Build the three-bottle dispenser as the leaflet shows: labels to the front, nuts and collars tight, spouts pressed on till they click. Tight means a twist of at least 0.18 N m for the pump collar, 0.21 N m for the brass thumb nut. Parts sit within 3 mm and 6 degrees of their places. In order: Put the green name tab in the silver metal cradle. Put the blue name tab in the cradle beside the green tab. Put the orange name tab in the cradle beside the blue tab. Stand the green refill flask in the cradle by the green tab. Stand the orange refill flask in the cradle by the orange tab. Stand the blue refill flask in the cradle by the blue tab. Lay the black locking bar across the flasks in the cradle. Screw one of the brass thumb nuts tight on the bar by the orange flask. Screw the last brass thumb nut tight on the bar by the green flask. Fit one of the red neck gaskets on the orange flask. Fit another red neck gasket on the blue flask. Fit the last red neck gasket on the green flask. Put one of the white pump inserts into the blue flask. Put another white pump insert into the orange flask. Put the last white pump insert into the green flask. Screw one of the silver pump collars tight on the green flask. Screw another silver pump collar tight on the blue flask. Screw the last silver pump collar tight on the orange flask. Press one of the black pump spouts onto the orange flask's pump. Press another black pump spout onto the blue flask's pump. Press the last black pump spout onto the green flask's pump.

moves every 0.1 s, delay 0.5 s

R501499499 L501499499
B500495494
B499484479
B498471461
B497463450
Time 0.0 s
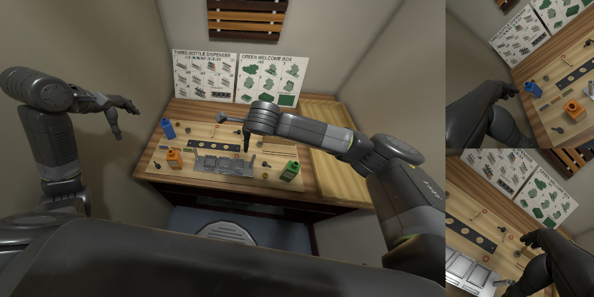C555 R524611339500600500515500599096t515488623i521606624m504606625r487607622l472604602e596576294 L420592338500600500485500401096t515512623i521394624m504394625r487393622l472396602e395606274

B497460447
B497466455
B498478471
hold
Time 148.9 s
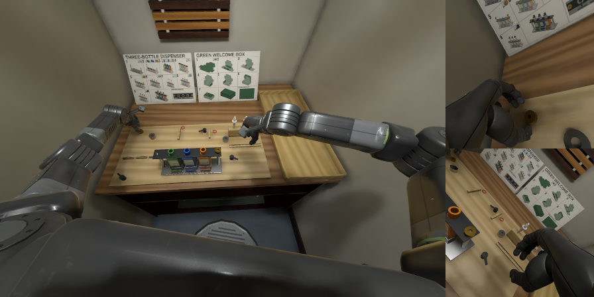C555 R534616341500600501474499596024t514528624i524566625m506567625r490541564l478539559e615563282 L378659395500600500543500410042t515482624i524425625m506425625r490460566l479461560e400588298

hold
hold
hold
R501499499 L501504500
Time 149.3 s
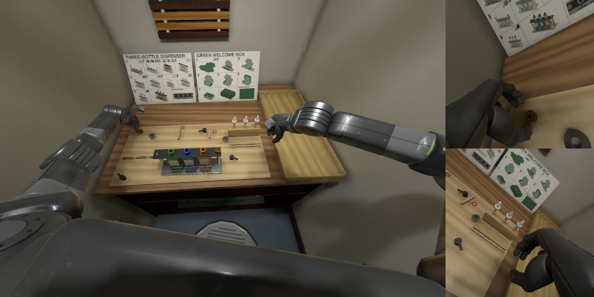C555 R553615342500600500493500600024t514528624i524566625m506567625r490541565l478539559e622562274 L378659396500600500543500410042t515482624i524425625m506425625r490460566l479461560e399588299

L501510500
L501513500
L500511499
L501509499
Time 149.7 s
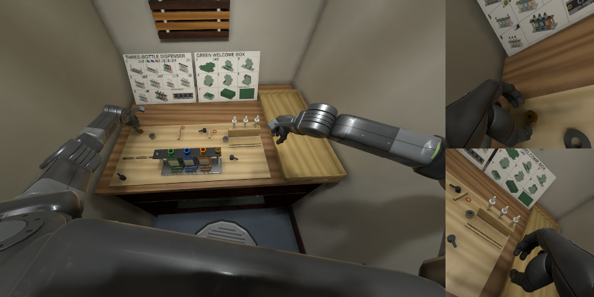C555 R555616342500600500495500600024t514528624i524566625m506567625r490541565l478539559e623562273 L378659396500600500543500410042t515482624i524425625m506425625r490460566l479461560e400588299

L501506499t500497500i500502500m500502500
L501503499t500495500i500504500m500504500
L500501499m500504500
L500499499t500496500i500504500m500504500
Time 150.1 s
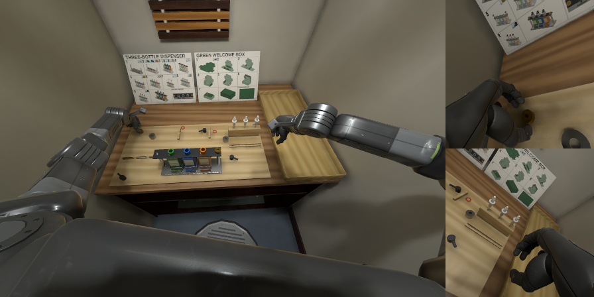C555 R555616342500600500495500600024t514528624i524566625m506567625r490541565l478539559e623562273 L378663396501600500543500410042t515482624i524425625m506425625r490460566l479461560e404589301

Lt500496500i500504500m500504500
Lt500496500i500504500m500504500
Lt500496500i500504500m500504500
Lt500496500i500504500m500504500
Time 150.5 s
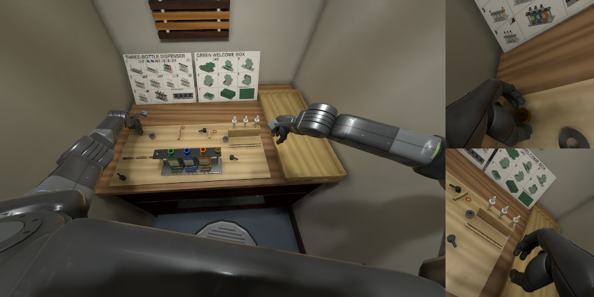C555 R555616342500600500495500600024t514528624i524566625m506567625r490541565l478539559e623562273 L378666396500600500543500410036t515479624i524428625m506427625r490460566l479461560e406589303

Lt500496500i500504500m500504500
Lt500501500i500504500m500504500
Lt500498499i499500500m500501500l500500499
Lt500492498i499501499m500502499r500500498l500500498
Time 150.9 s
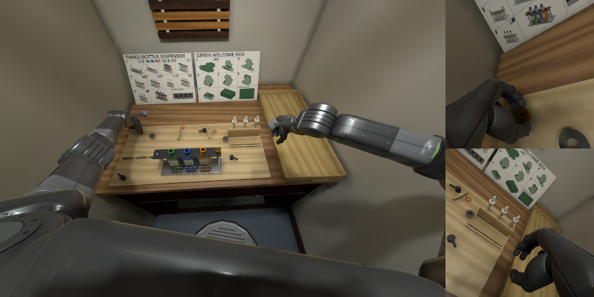C555 R555616342500600500495500600024t514528624i524566625m506567625r490541565l478539559e623562273 L378666396500600500543500410027t515474624i524433625m506432625r490460566l479461560e407589303

Lt501487497i499503499m500503498r500500497l501500497
Li500504499m500504498
L500498498i500505499m500505498r500500497l501499497
Lm500506498r499500497
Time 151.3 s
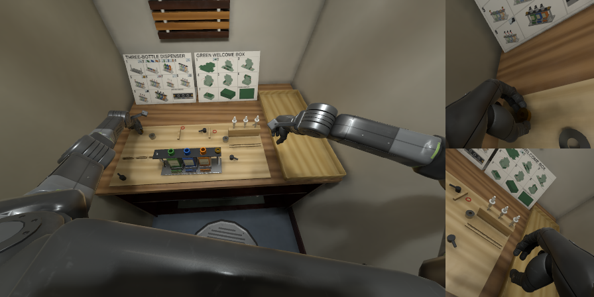C555 R555616342500600500495500600024t514528624i524566625m506567625r490541565l478539559e623562273 L378666396500600500543500410023t515474625i524436625m506436625r490460566l479461560e406589303

Ll500500498
Lr500500497l500500498
hold
Lr500499497l500499498
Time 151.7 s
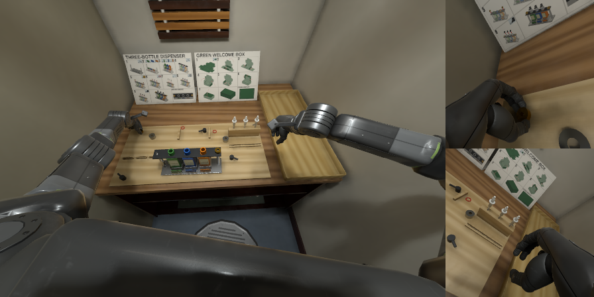C555 R555616342500600500495500600024t514528624i524566625m506567625r490541565l478539559e623562273 L378666396500600500543500410021t516471624i524435625m506435625r491460563l479461557e406589303

L502494498
L504486497
L509479492500501500500r500499498l500499498
L517476485
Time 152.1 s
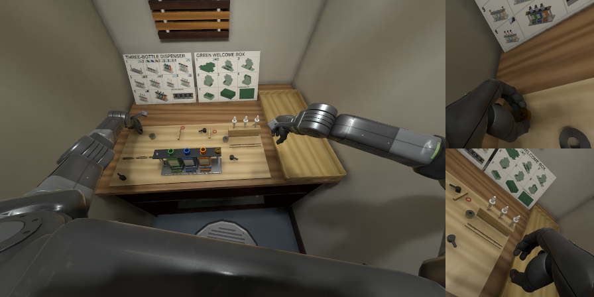C555 R555616342500600500495500600024t514528624i524566625m506567625r490541565l478539559e623562273 L378666396500600500543500410021t516471624i524436625m507435625r490460559l479460554e406589303

L525475478
L534473472r499498499
L542471467500501500500e471490472
L545470465e475487476
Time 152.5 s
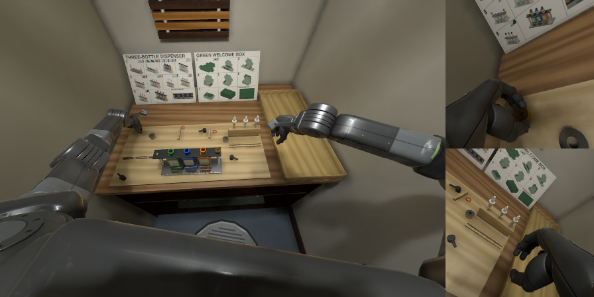C555 R555616342500600500494500600024t514528624i524566625m506567625r490541565l478539559e623562273 L379662395500600500543500410021t516471624i524436625m507435625r490459557l478459552e400590298

L546471464
L546472464
L546471463499501499500
L545472464
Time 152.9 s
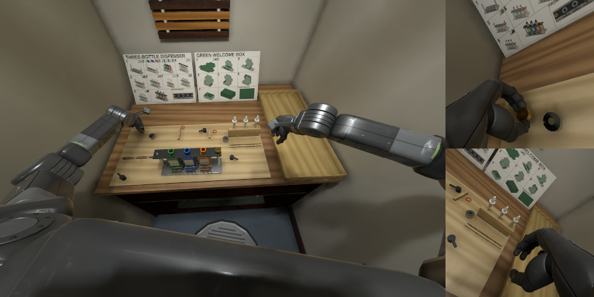C555 R555616342500600500495500600024t514528624i524566625m506567625r490541565l478539559e623562273 L392651384500600501542501409021t516471624i524436625m507435625r490457556l478459551e387588285

L546471463499501500500
L546472464499501500500
L545472464
L543475466e506504509
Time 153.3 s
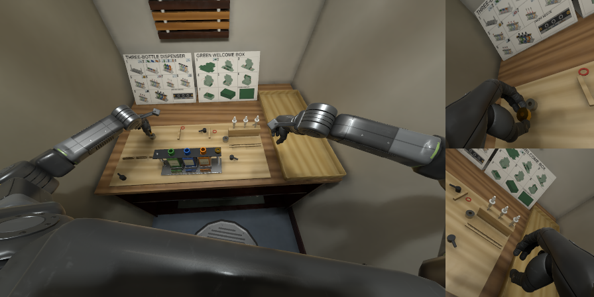C555 R555616342500600500495500600024t514528624i524566625m506567625r490541565l478539559e623562273 L410640370500600501541501409021t516471624i524436625m507435625r490457556l478459551e380584279

L539479470
L529490478499501500500
L519498485
L510502493
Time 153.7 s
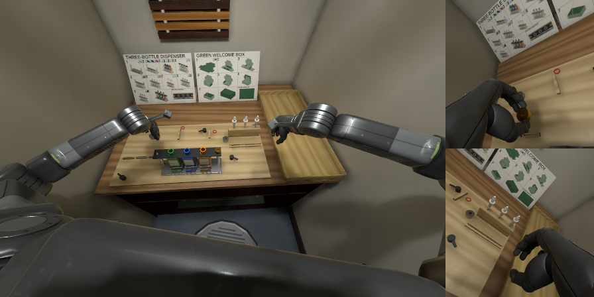C555 R555616342500600500495500600024t514528624i524566625m506567625r490541565l478539559e623562273 L428629355500600501540501408021t516471624i524436625m507435625r490457556l478459551e380584278

hold
hold
hold
hold
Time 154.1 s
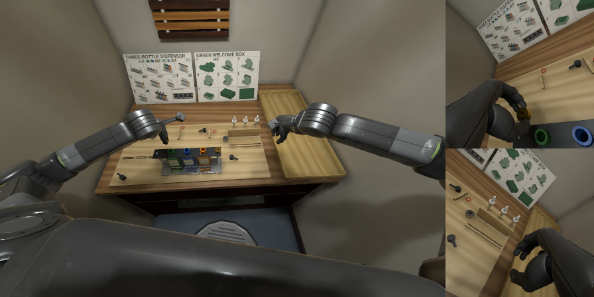C555 R555615342500600500495500600024t514528624i524566625m506567625r490541565l478539559e622562273 L440624345499600500540501408021t516471624i524436625m507435625r490457556l478459551e383586281

hold
hold
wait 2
B501498505
B506494518
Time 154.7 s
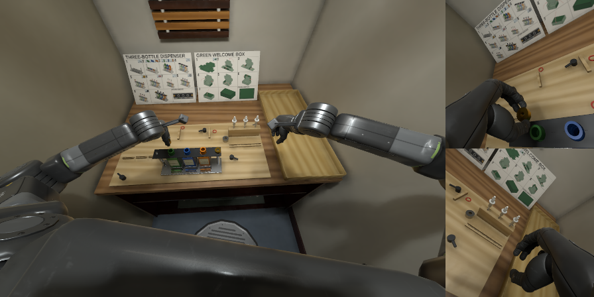C555 R555615342500600500495500600024t514528624i524566625m506567625r490541565l478539559e623562273 L441625345500600500539500408021t516471624i524436625m507435625r490457556l478459551e384587282

B512488536
B517483552
L503500502500500500500 B519480559
B519481557
L500499500 B516483549
B511488534
